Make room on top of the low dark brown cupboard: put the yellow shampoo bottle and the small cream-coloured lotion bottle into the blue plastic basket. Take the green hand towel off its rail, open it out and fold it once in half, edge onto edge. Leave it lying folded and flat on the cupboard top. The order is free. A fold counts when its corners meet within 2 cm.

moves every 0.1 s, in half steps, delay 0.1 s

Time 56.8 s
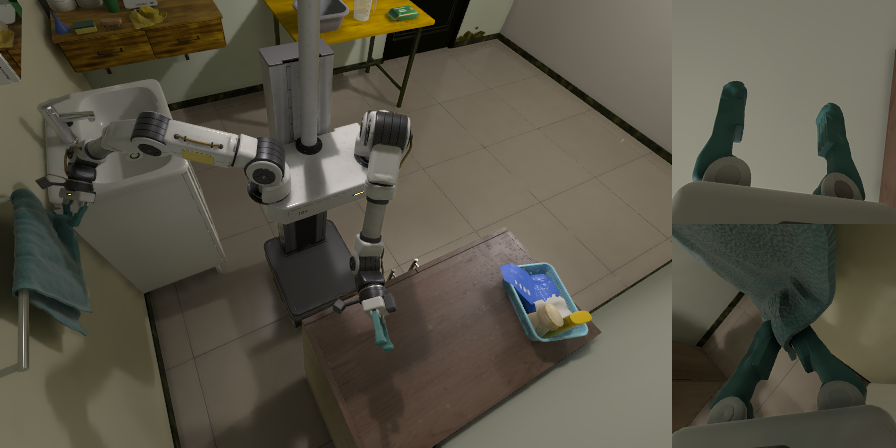C555 R324705388486553416404511524002e399639415 L537679300514500401542591506057e537619401

R570420494486500470500 L422494509495526469500
R570418492489498468500 L420496508495526469500
R568420492493496469500 L420496508496526469500
R566420490493494469500 L422498511496526469500
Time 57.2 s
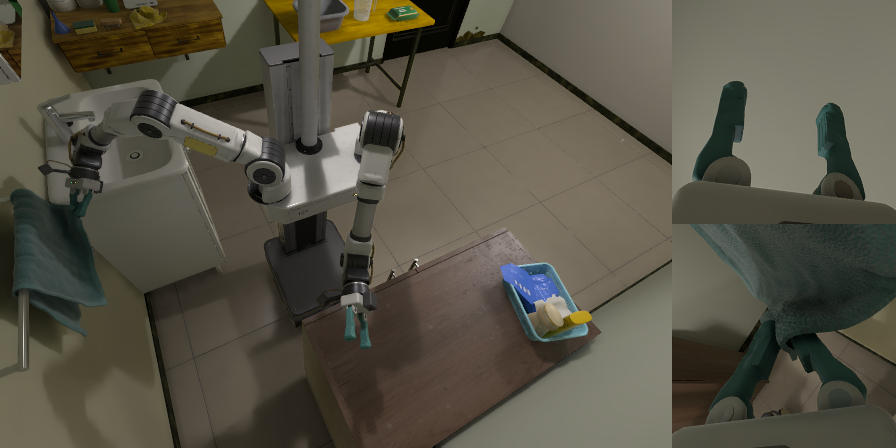C555 R337690387494548412408531524002e406624415 L522679301496496400560580495057e533619401

R564418489493494469500 L421498513494526471500
R567416488495492467500 L421498517492526471500
R567416488495492465500e540458502 L422498519490526472500
R567416486497492465500 L424500523488526472500
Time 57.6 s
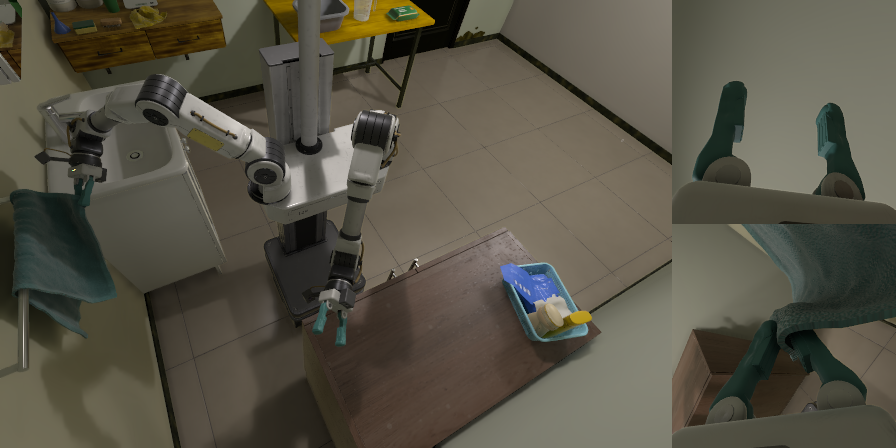C555 R348677384504544410415548520002e414614413 L508679303481495402571568482057e529620402

R567418486499492464500 L423500527486526472500
R570420480501490464500 L421500531484526471500
R570422478504490462500 L418500532484526471500
R569424474508488461500 L418502532482528473500e467508507
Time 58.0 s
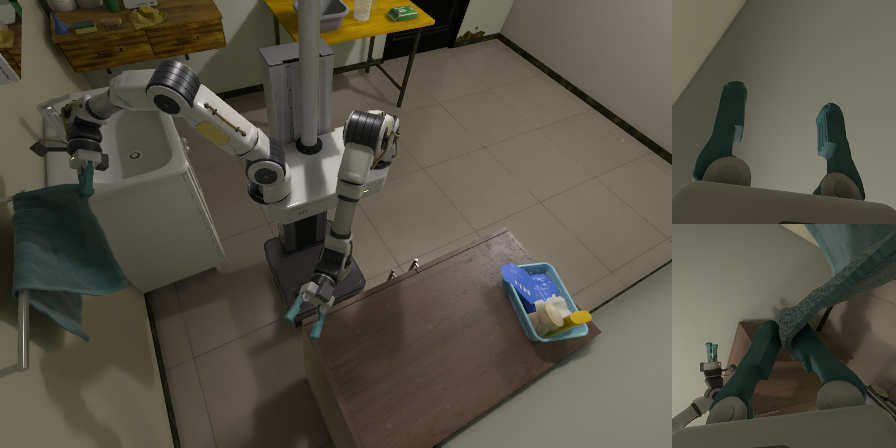C555 R362659381519540411429569516002e423606413 L490679309461492408579548462057e525621402

R569424474510488459500 L420502535482528473500
R567428471512488461500 L422502533484526473500
R569430470512488461500 L424502535482526473500
R571430468514486462500 L428502538481526475500
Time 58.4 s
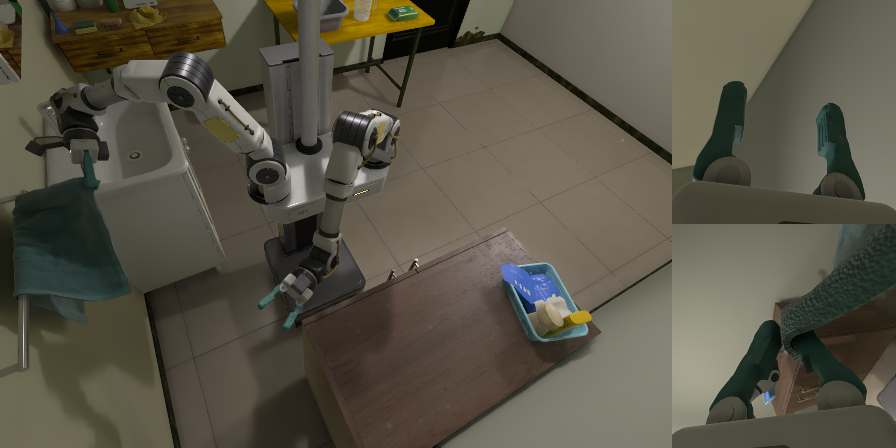C555 R375645375535539415448584516002e432600411 L474679316443490418577528443057e519622404

R572432466516484462500 L429504542479526477500
R570436466517484464500 L430504546479526479500
R566444467517484468500 L434508549477526478500
R561450469516484472500 L436508553477526480500
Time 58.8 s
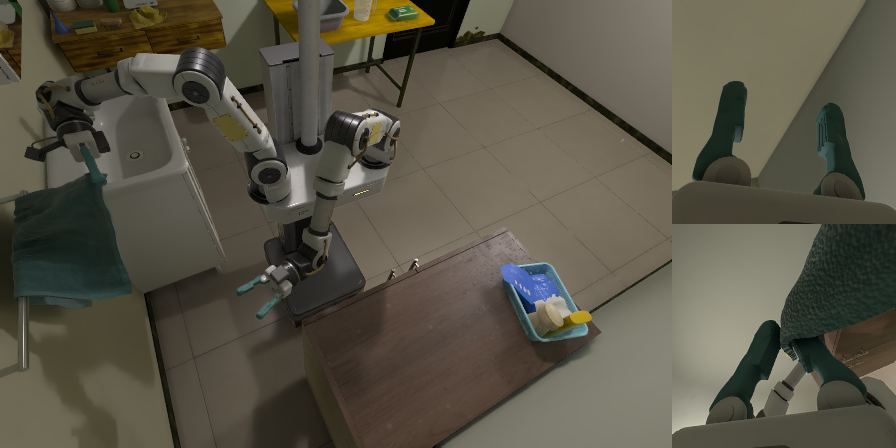C555 R388633368552536423468592522002e439597410 L460680323428490431569507428057e514624405

R552460473513486478500e512496504 L435508555477526480500
R542468478511488483500e506498511 L437508555477526480500
R528476488508492489500e500500512 L437508555474528482500
R519484493505494493500e497500508 L439508556474528482500
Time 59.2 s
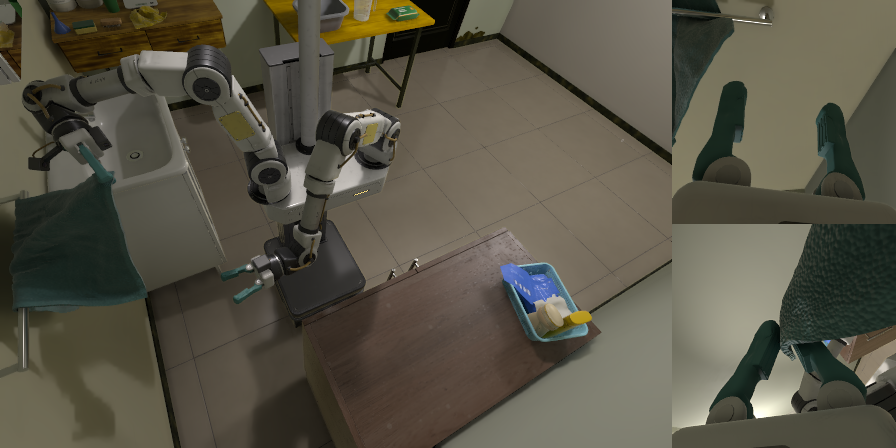C555 R399625362565534432481594529002e443596411 L447682334416491446555485418057e510625407

L444508552476524482500
L449506547480522485500
R502498502500500498500 L458506538484518487500
L467504530487514490500
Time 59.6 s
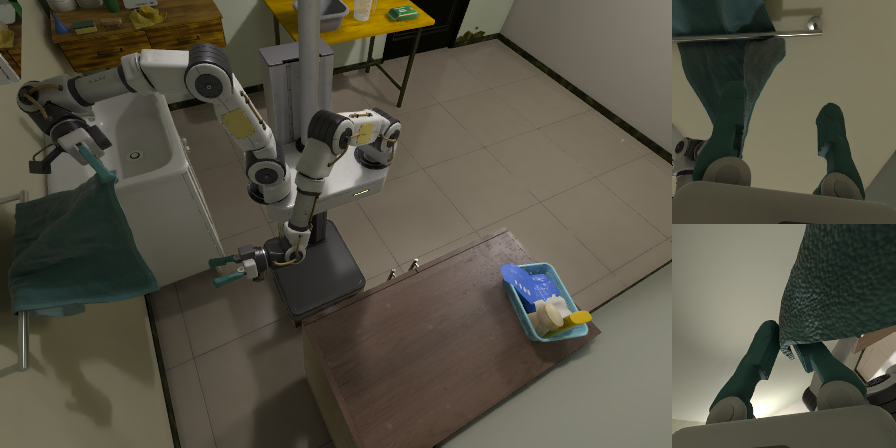C555 R401623361568533434483594530002e443596412 L435684344408494462538466414057e505627409

L479502521489510492500
L488500514493508495500
hold
hold
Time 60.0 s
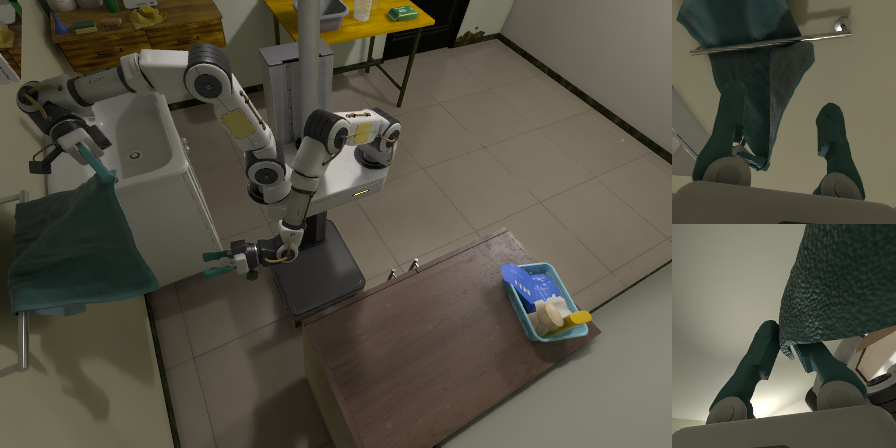C555 R401623361568533435484594530002e443596412 L430685349405496470529458414057e504628410

hold
hold
hold
hold
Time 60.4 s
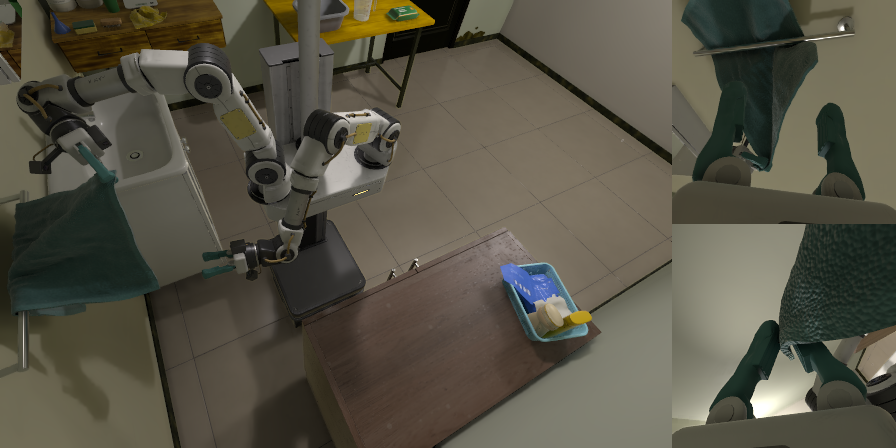C555 R401623361568533435484594530002e443596412 L430685349405496470528457414057e504628410

L504498501
hold
hold
hold
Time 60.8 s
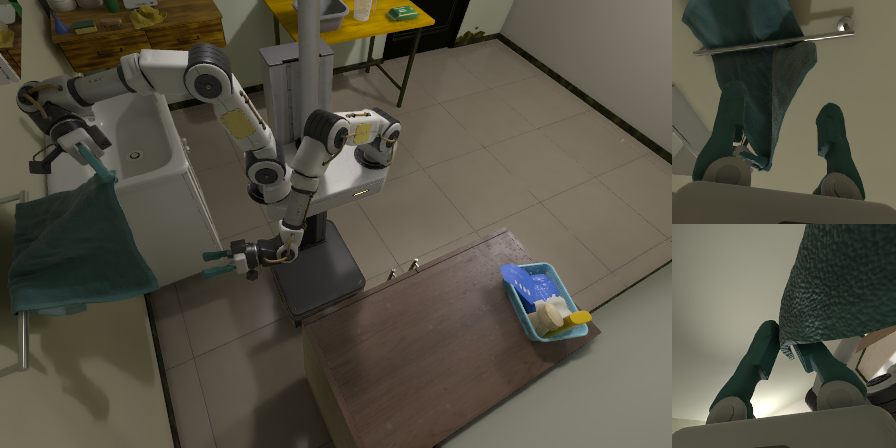C555 R401623361568533435484594530002e443596412 L430685349405496470528457414057e504628410

hold
hold
hold
hold
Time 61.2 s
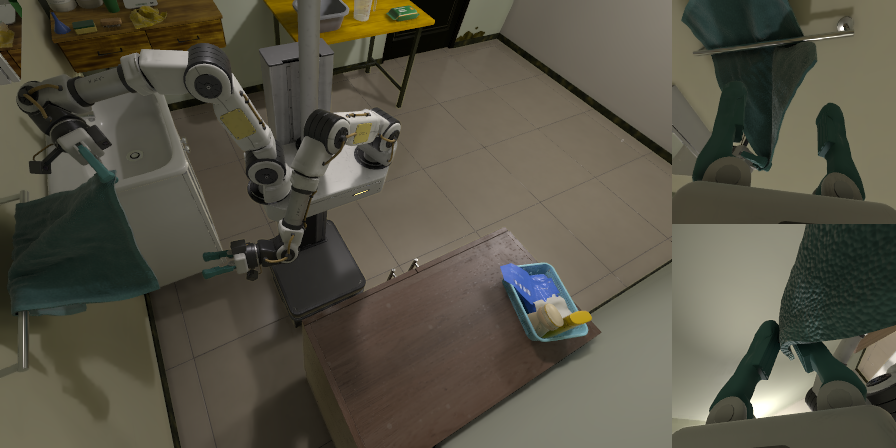C555 R401623361568533435484594530002e443596412 L430685349405496470528457414057e504628410

hold
hold
hold
hold
L496498497
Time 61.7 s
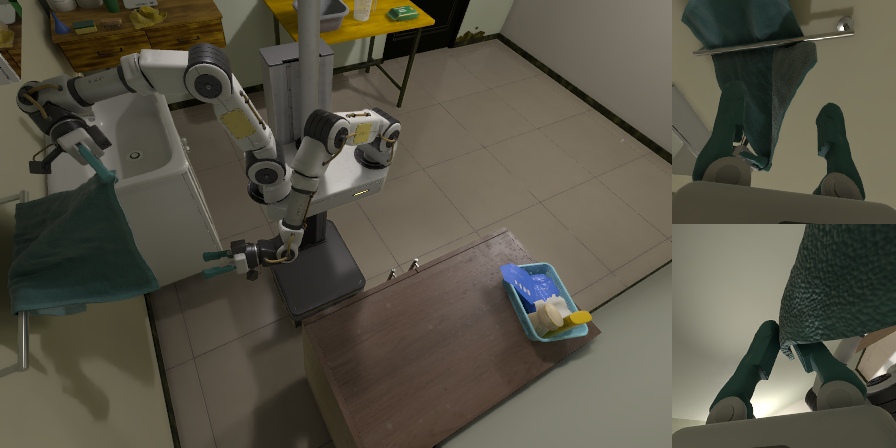C555 R401623361568533435484594530002e443596412 L430685349405496470528458414057e504628410

L489494492498500500500
L476490482496498499500
L465486475494498499500
L452484467494498499500e480532497
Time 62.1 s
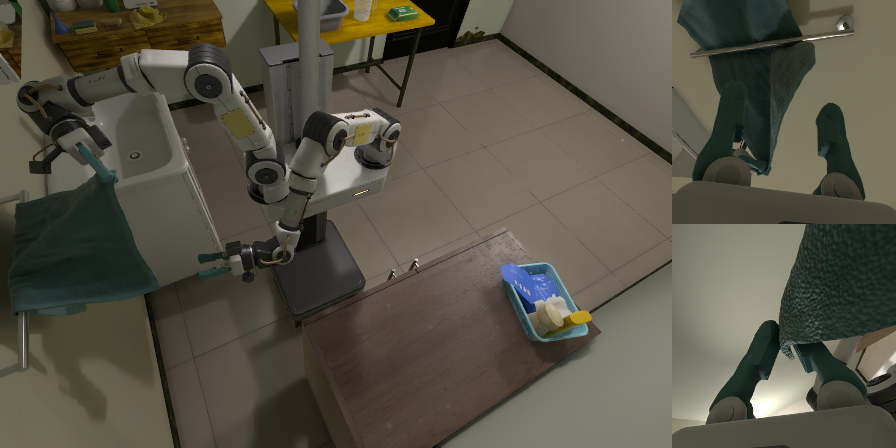C555 R401623361568533435484594530002e443596412 L428684347405496470528456415057e503629410

L447480462492498499497
L443480459492496499500
L445480460492496499500
L449484464494498499500
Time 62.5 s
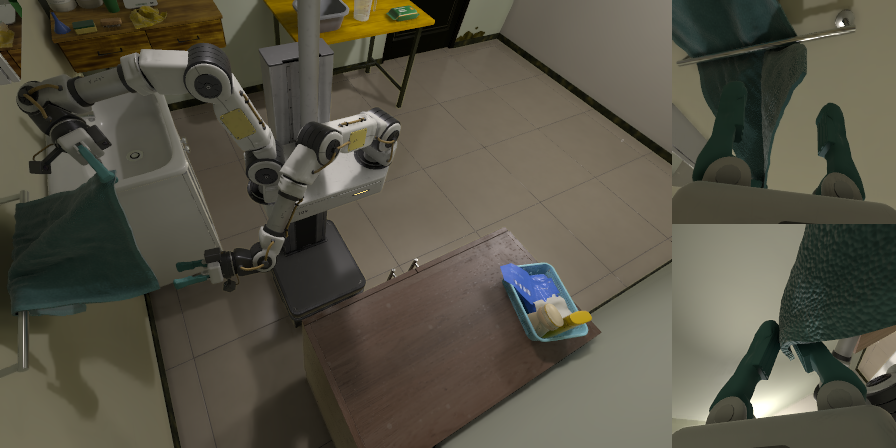C555 R401623361568533434484594530002e443596412 L416681339405495469529451418056e500636409

L454486471494498499500
L462492480
L470494487
L479498493
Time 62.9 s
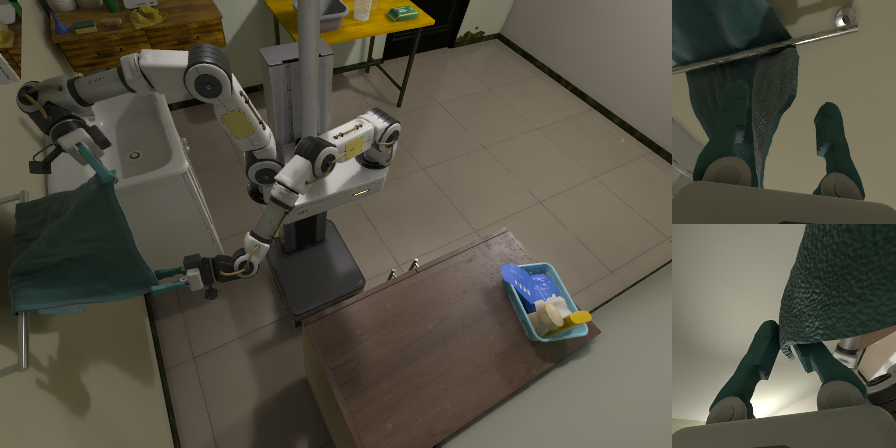C555 R401623361568533435484594530002e443596412 L407679333405495469529449419054e498645407

L488498496
hold
hold
hold
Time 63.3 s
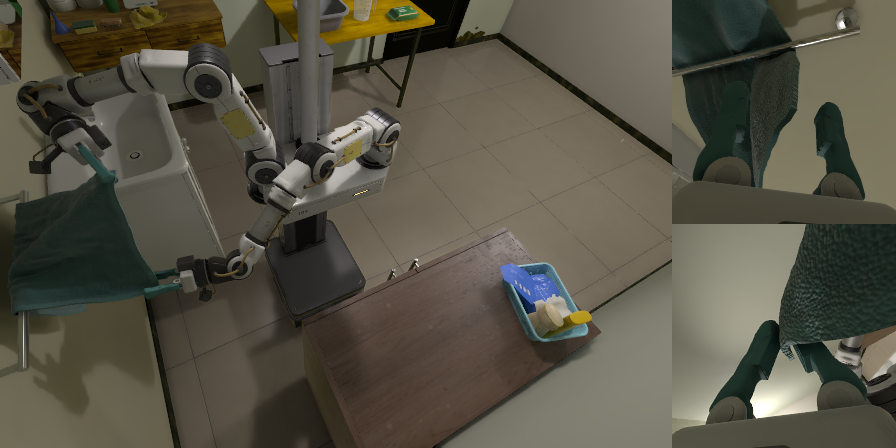C555 R401623361568533435484594530002e443596412 L404679332405495468530449419054e497650406

L502498502500500502460
L502498502500500502460
L502498502500500500460
hold
L502498502500500500465
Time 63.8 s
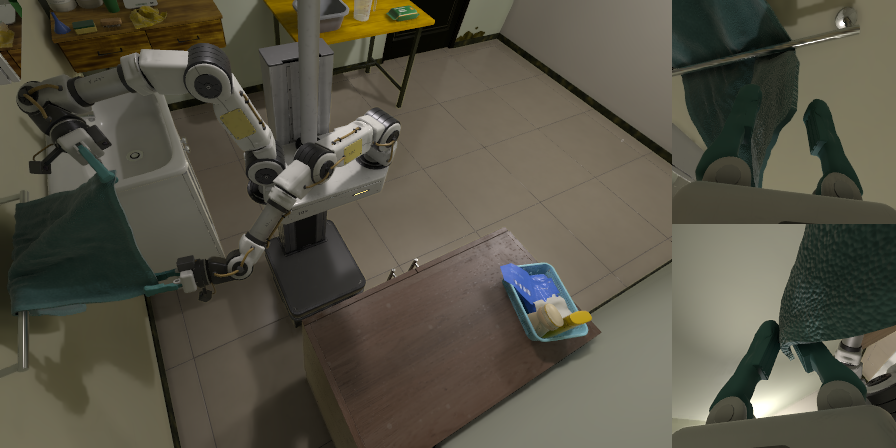C555 R401623361568533435484594530002e443596412 L404679332405495468530449419022e497650406

hold
hold
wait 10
R504496499 L508494499
R505496497500498500500 L514492498
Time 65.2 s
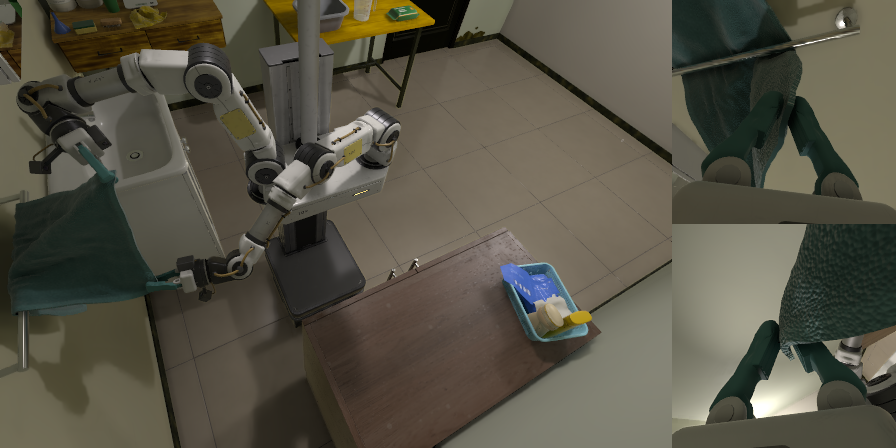C555 R401623361568533435484594530002e443596412 L404679332405494468530449419002e497650406

R507496491498496502500 L527486496500500498500
R510496487498492502500 L537482493
R513494482498490502500 L548476487503500496500
R516492476498488502500 L559472482
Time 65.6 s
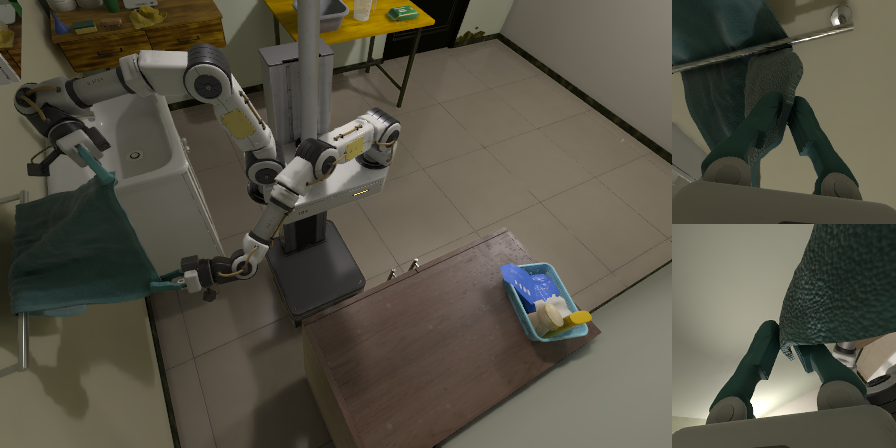C555 R401622359569533436482594529002e442596411 L408677331405495468530449419002e498645406

R519492468495486503500 L574464481503500496500
R523492465495484503500 L586458478503502496500
R526490461495482503500 L597452476501502494500
R528488460495482503500 L603450475501502492500
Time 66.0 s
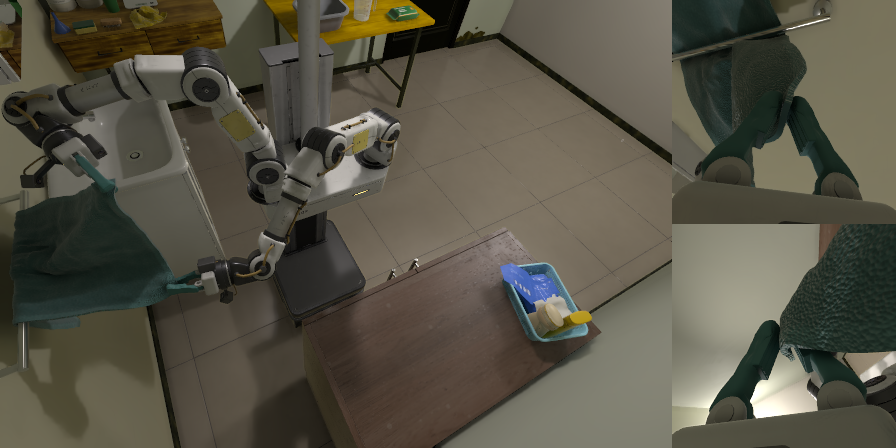C555 R404621354574533441478594526002e441597409 L419672328405498468529450419002e503635406

R532488460493482503500 L605446475501500492500
R538486461494482501500 L604444479501500492500
R544486462492482499500 L604444483501498492500
R548486465492484497500 L603442485501498492500e532458513
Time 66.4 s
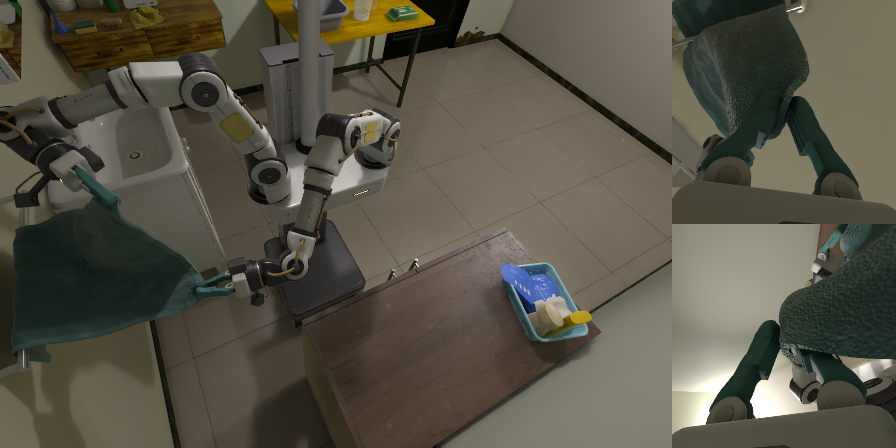C555 R409620346580533450473594520002e439598406 L439662323405503468526449418002e512624406

R554486465490486497500 L603442489499498490500
R557484468493486495500 L600440493498498488500
R563482469491486493500 L602440495498498488500
R565482469491486493500 L604438497498498488500
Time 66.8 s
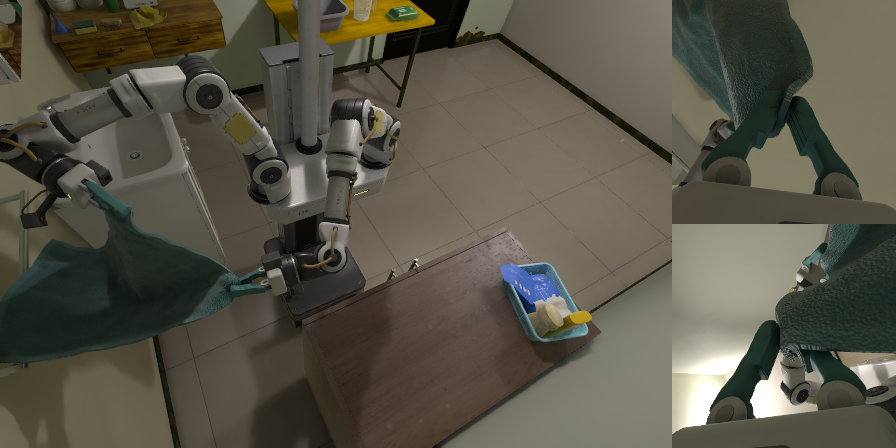C555 R420617337586529459474596511002e441597404 L461650319406509466524447419002e519616410

R567484470491486493500 L606436497498496488500
R569482470491486493500 L605436499496496487500
R571482472491486491500e507500497 L605438501496496487500
R573484474491486493500 L604440505496496487500
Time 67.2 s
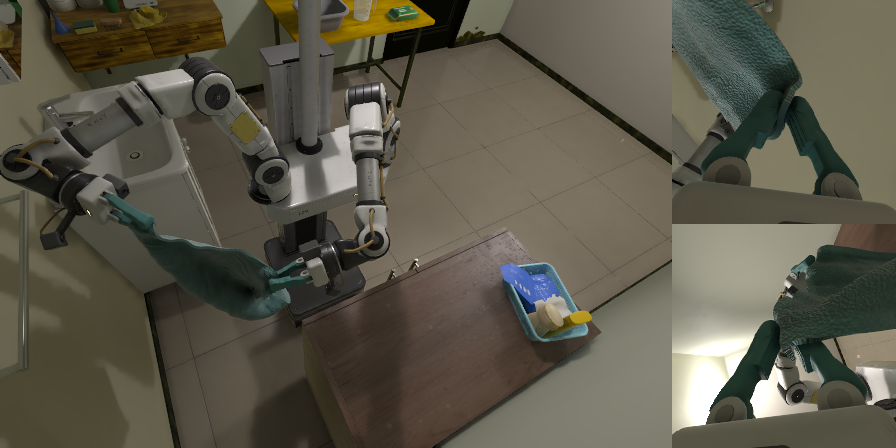C555 R433614330591522466478597504002e443597402 L481638318408516463522444420002e526609413

R576486479493486493500 L603442513498496488500
R579486483495486495500 L604444519498496486500
R584486490495484495500 L603448527498496488500
R586486493497484495500 L602452533498496488500
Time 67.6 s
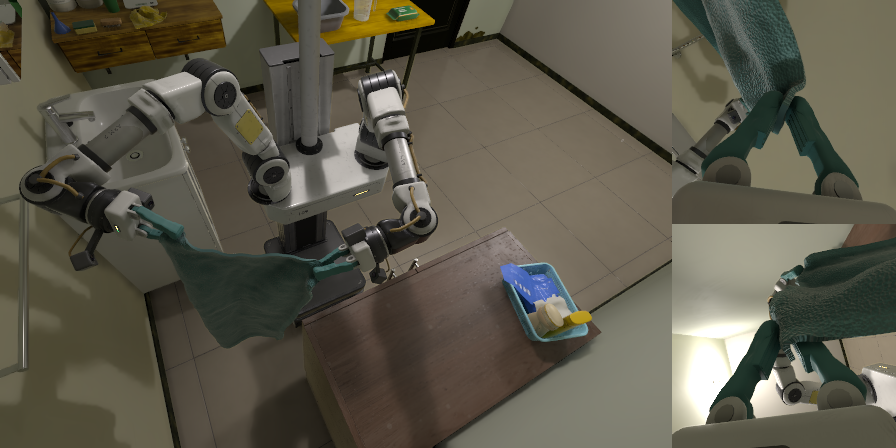C555 R448612325595516475482598497002e446596401 L501628319411524460519441422002e532604417

R589488497496484497500 L601456541496496487500
R591490501498484498500 L598460547498496488500
R594492506498484500500 L597462553498496488500
R596492510500482500500 L599462557498494488500
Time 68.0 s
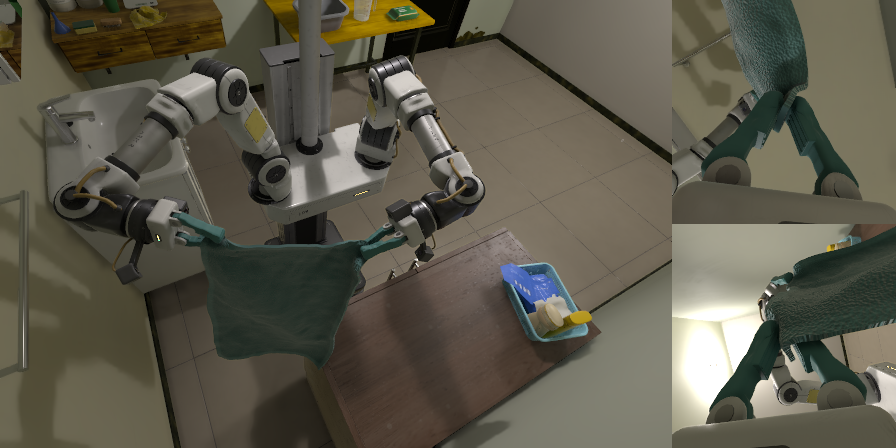C555 R465610323598514485485599494002e451595401 L521619326415530457517438424002e538600423

R597492512500484500500 L600464561498494488500
R597492514500486500500 L600466565498496490500
R596494518498490500500 L597472569498496490500
R594494522498492500500 L595476571498494490500
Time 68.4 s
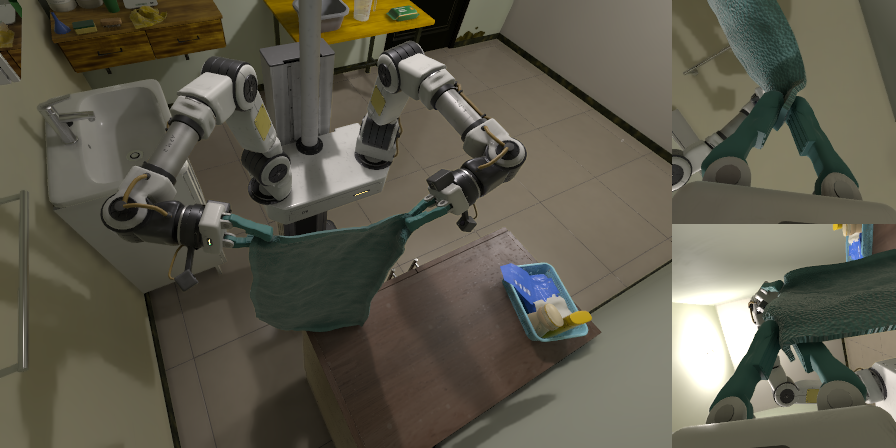C555 R484609324599514496486599492002e455594402 L540613337419535453516436425002e544596431

R589496525500494500500 L589480570498494490500
R581496524500496500500 L583482567499494490500
R571496523 L570486561499496492500
R558496521 L557490553499496494500
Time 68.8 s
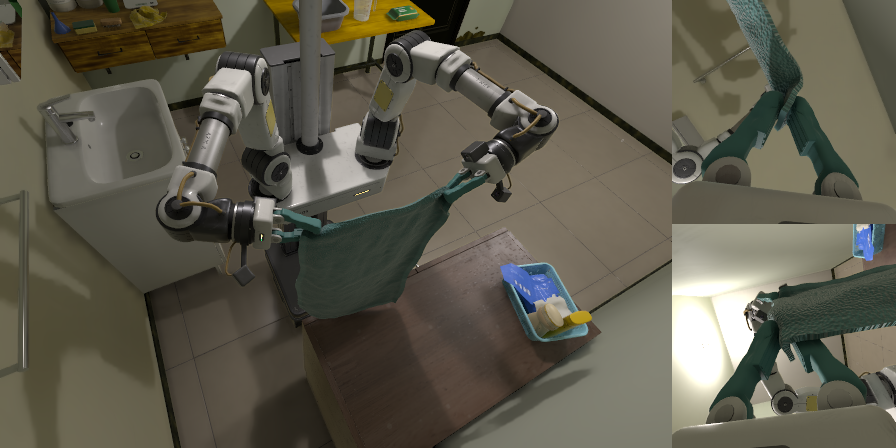C555 R500608328599514501486599491002e461593406 L556609348423539449515434427002e548594438

R544498519500500500500 L544494543499498496500
R532498515 L537496536501498496500
R521500509 L526496526
R511498506 L515496518500498498500
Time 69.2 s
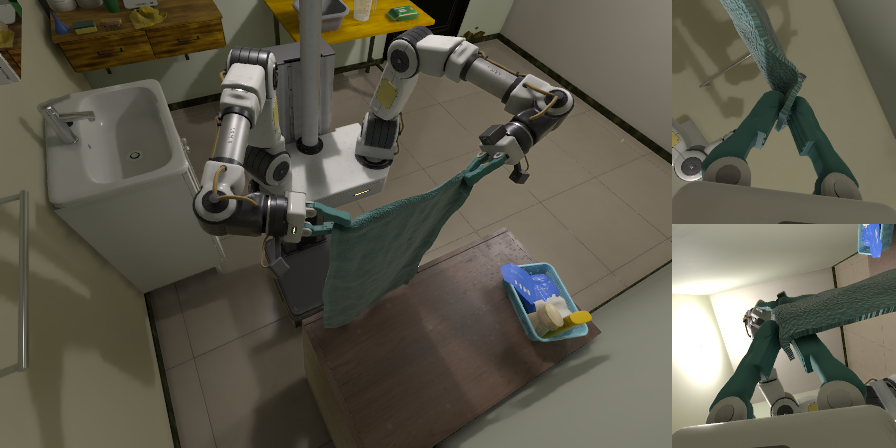C555 R513608332599514502486599491002e465593409 L567608358426542447514433427002e550594441

L508496511
R496498501
hold
hold
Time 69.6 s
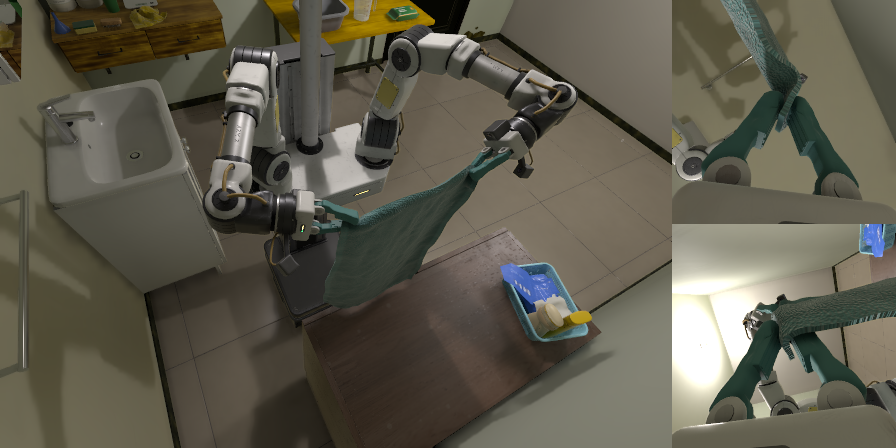C555 R515608333599514502486599491002e466593410 L570608360427542446514433427002e550594442

hold
hold
hold
hold
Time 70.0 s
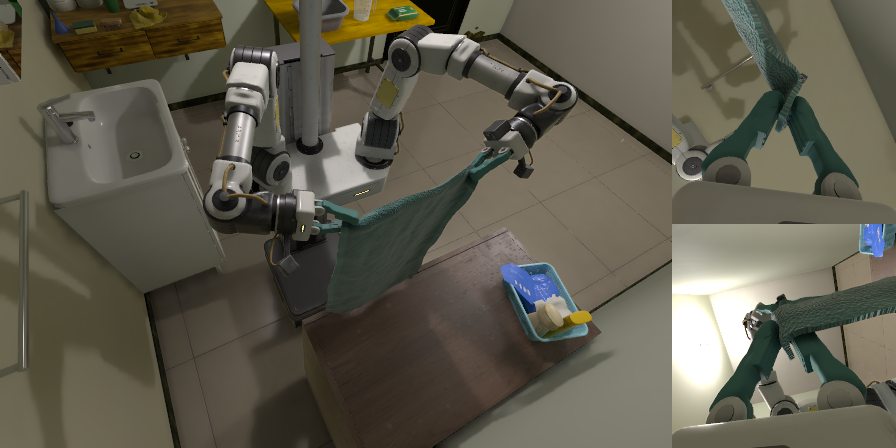C555 R515608332599514502486599491002e466593410 L570608360427543446514433427002e550594442

hold
hold
hold
hold
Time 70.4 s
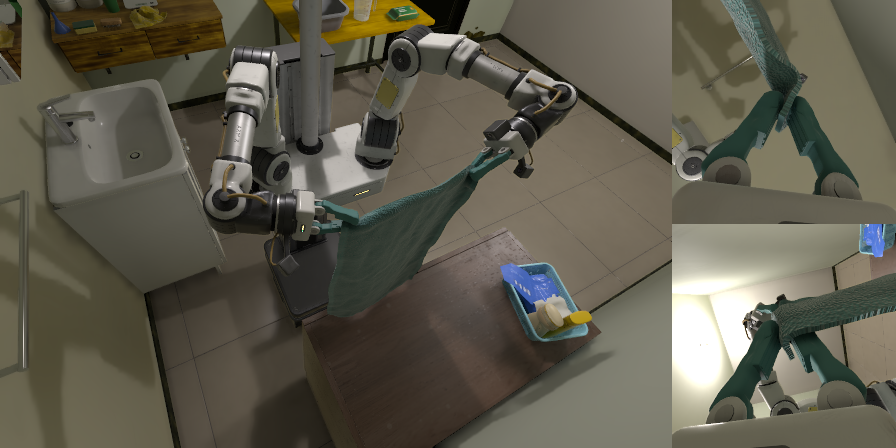C555 R515608332599514502486599491002e466593410 L570608360427543446514433427002e550594442

hold
hold
hold
hold
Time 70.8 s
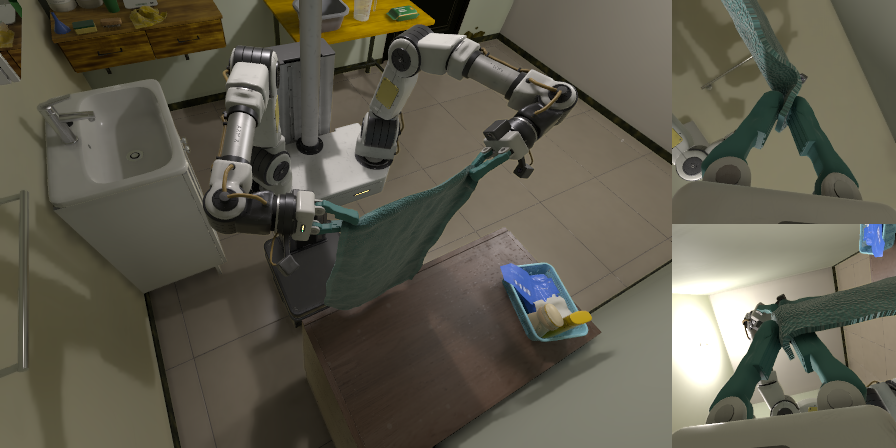C555 R515608332599514502486599491002e466593410 L570608360427543446514433427002e550594442

hold
hold
hold
hold
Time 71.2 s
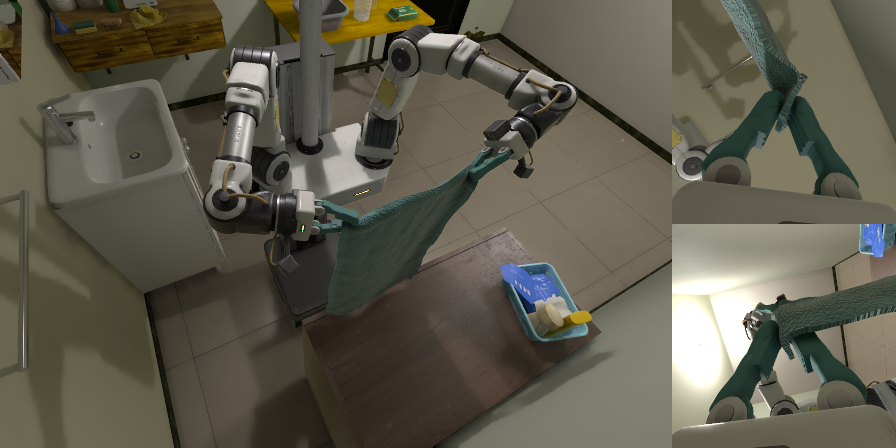C555 R515608332599514502486599491002e466593410 L570608360427543446514433427002e550594442

hold
hold
hold
hold
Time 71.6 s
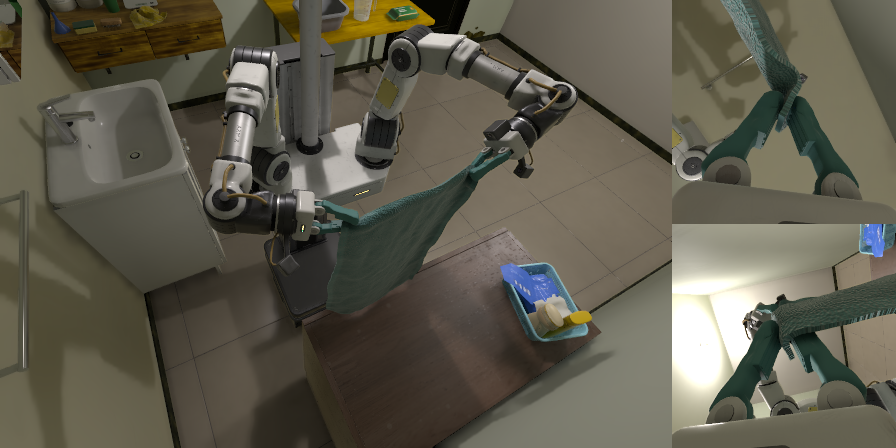C555 R515608332599514502486599491002e466593410 L570608360427543446514433427002e550594442

hold
hold
hold
hold
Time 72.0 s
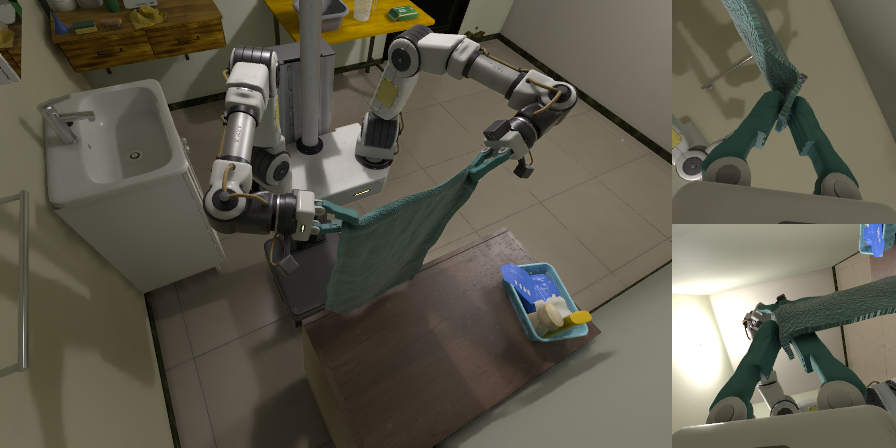C555 R515608332599514502486599491002e466593410 L570608360427543446514433427002e550594442

hold
hold
hold
hold
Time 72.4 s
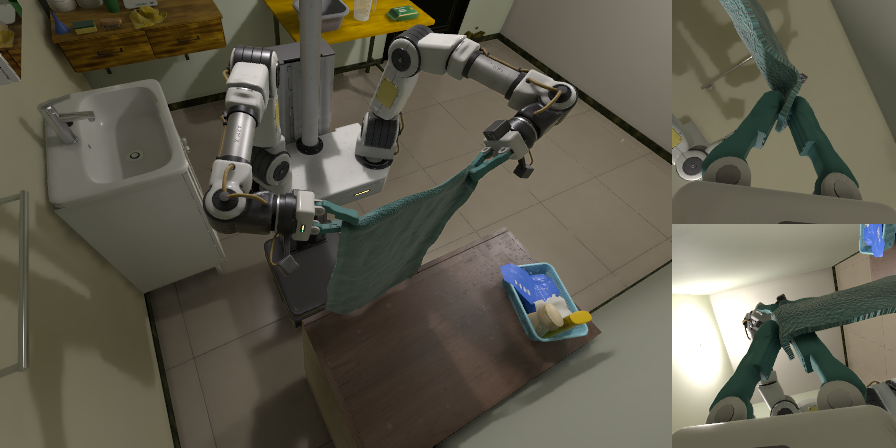C555 R515608332599514502486599491002e466593410 L570608360427543446514433427002e550594442

hold
hold
hold
hold
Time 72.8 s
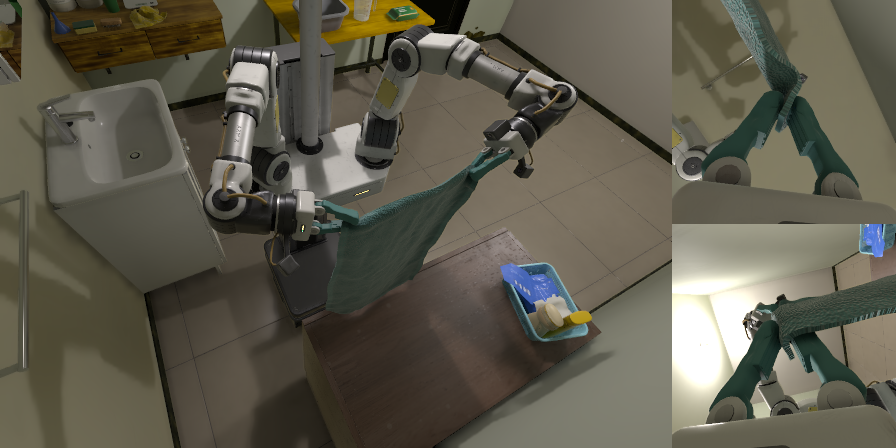C555 R515608332599514502486599491002e466593410 L570608360427543446514433427002e550594442

hold
hold
hold
hold
R495502491 L505502495498498498500
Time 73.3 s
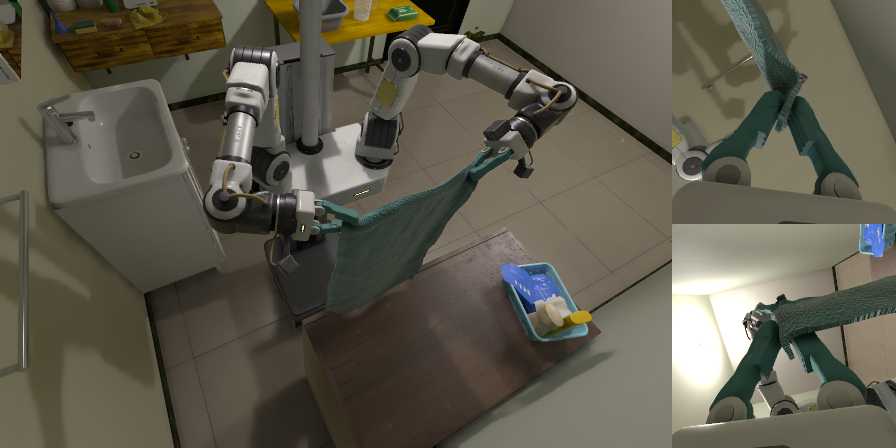C555 R515608332599514502486599491002e466593410 L570608360427543446514433427002e550594442

R501508482500504500500 L510508485495496495500
R507518465500508500500 L517516466491490493500e494504475
R514524449502512500500 L525526451489484490500
R520532436502514500500 L531534438486478486500
